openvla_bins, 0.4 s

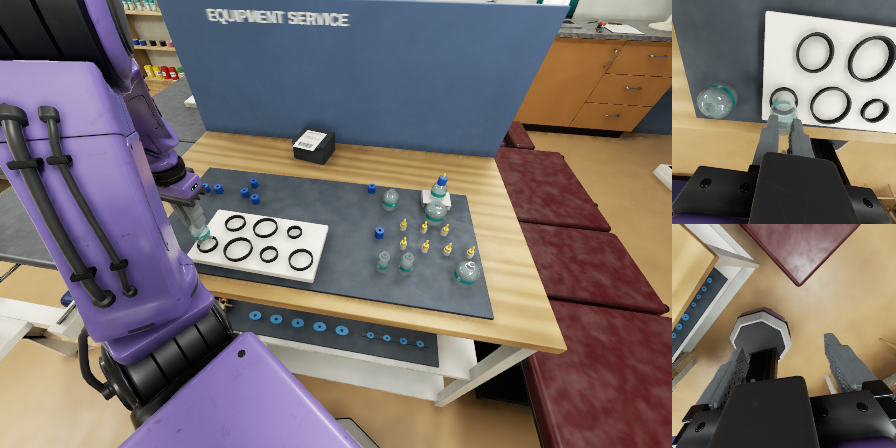R 456 248 257, 0 68 74, 71 52 -48, 94. L -320 -9 608, 0 67 74, 96 20 -18, 16. Base. Head 41 48. Camera 570, 0 -67 -74

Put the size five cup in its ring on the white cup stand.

128 128 128 128 128 128 255 128 137 138 128 128 128 25 128 128 128 128 128
